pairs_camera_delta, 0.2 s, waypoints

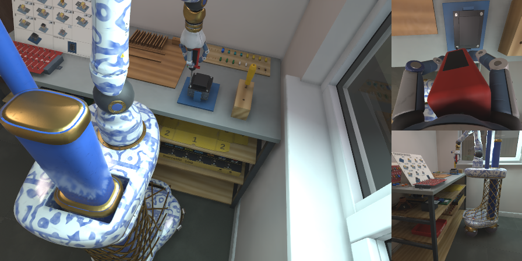R -16 -271 929, -6 54 84, 70 63 -35, 37, tips 0 -28 145, 33 11 146, -8 13 141. Base. Camera 1628, 10 -62 -78

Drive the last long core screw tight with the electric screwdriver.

position x=+0 y=+5 z=+6 rotation rx=-0.1 ry=+0.3 rz=+0.4 grip=-16 thumb thumb_x=-1 thumb_y=+25 thumb_z=-11 index index_x=-39 index_y=-14 index_z=-19 middle middle_x=+13 middle_y=-16 middle_z=-10 | base forward=+1 left=+0 turn_left=+0.0
